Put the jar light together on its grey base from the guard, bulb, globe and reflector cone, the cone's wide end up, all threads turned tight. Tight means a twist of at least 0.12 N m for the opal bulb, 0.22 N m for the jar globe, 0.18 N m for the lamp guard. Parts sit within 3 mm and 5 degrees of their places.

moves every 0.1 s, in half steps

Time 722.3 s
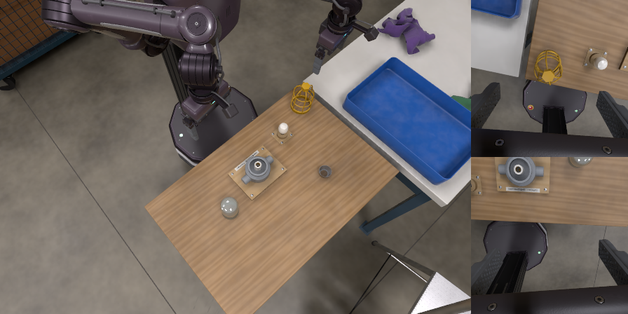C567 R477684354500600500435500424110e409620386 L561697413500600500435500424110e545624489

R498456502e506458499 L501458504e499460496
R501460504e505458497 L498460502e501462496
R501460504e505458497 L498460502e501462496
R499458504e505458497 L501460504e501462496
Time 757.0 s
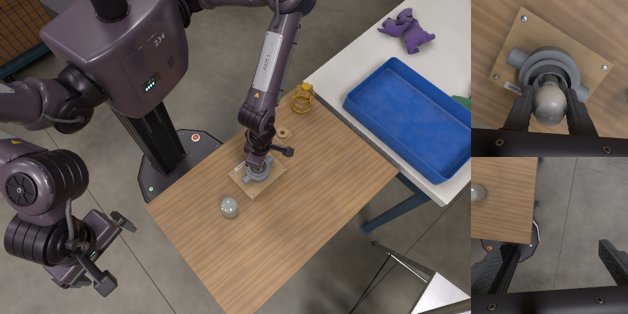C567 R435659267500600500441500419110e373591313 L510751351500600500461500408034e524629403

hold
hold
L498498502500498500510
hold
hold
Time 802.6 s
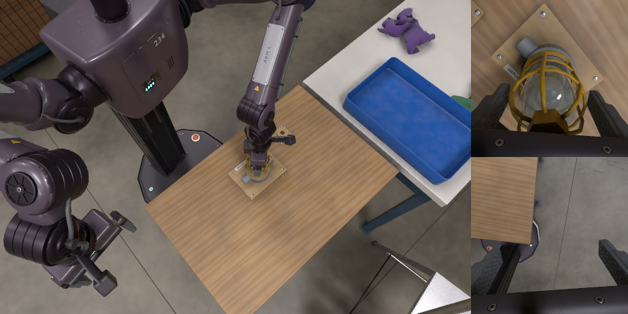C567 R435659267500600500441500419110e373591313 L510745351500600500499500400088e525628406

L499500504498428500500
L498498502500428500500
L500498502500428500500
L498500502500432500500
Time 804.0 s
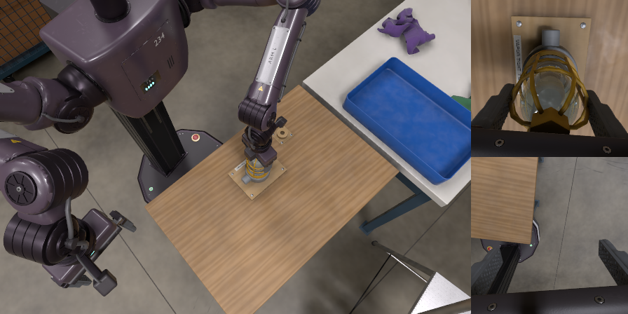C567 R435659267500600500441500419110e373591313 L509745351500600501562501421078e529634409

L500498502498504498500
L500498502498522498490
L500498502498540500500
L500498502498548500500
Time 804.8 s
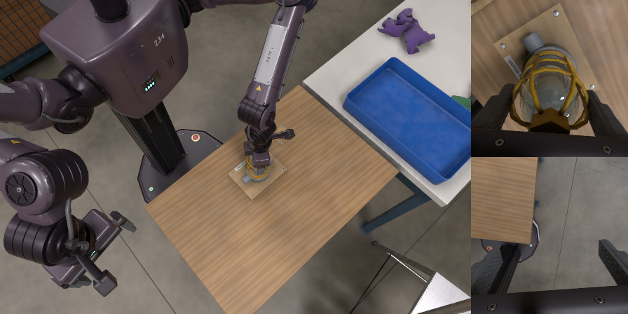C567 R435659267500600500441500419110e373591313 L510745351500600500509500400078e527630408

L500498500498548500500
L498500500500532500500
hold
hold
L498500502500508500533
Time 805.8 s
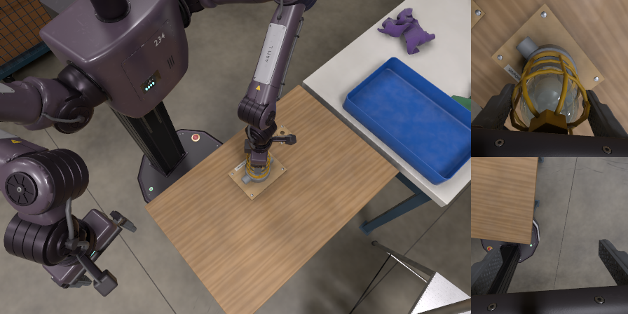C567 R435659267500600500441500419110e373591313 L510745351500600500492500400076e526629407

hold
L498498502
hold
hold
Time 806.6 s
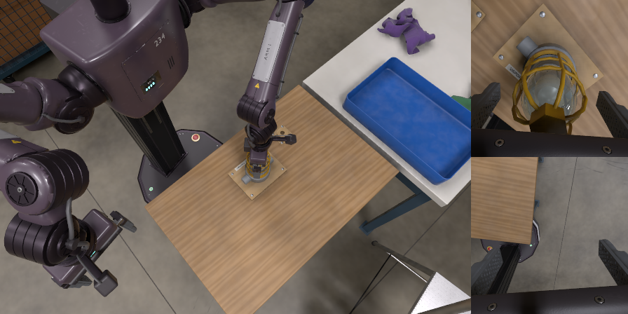C567 R436659267500600500441500419110e373591313 L510742351500600500489500401109e525626408

L499428504
L500412510
L500404520500498500500
L500420551500490500500
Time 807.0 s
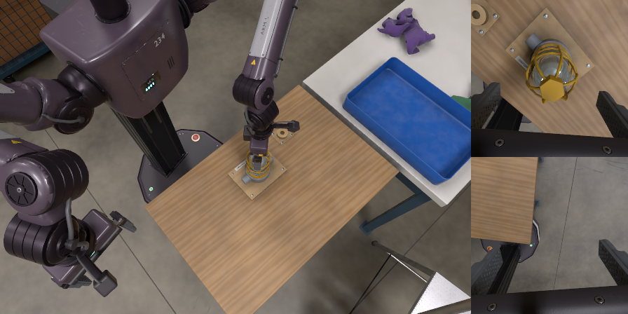C567 R435659267500600500441500419110e373591313 L510724352500600500490500401109e523615416

L500444578500482500500
L501468582500474500500
L501486571500470500500
L500496551500476500500
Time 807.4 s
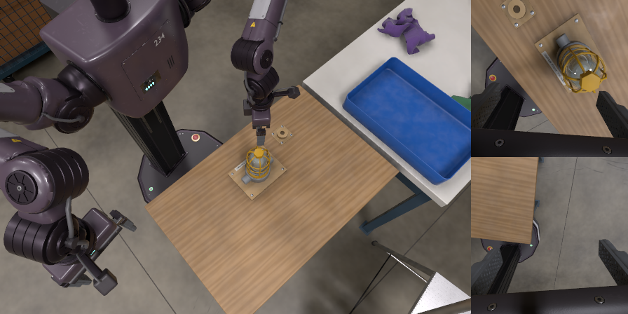C567 R435659268500600500441500419110e374591313 L510715368500600499508499400109e525612434

L500498531502484500500
L499500515502492502500
hold
L498500502500500500500
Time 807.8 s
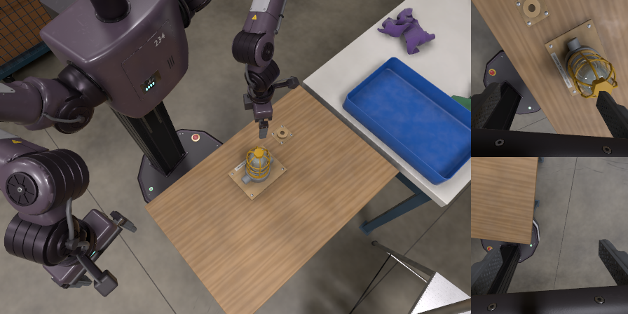C567 R435659267500600500441500419110e374591313 L510715372500600500515500401109e525612438

hold
hold
hold
hold
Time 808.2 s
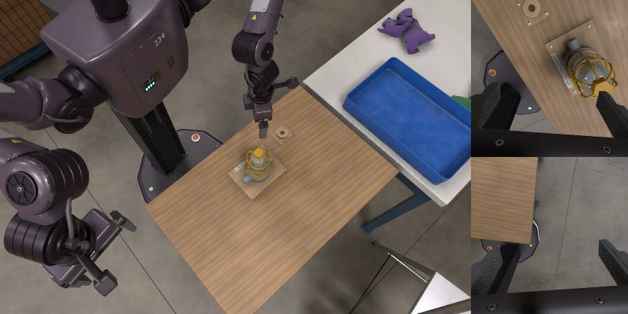C567 R435659267500600500441500419110e374591313 L510715372500600500515500401109e525612438

hold
hold
hold
hold
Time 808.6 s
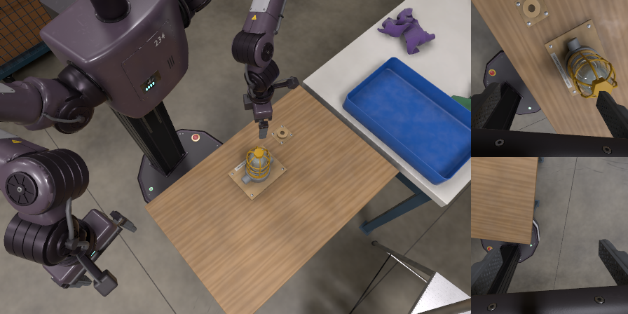C567 R435659267500600500441500419110e374591313 L510715372500600500515500401109e525612438

done
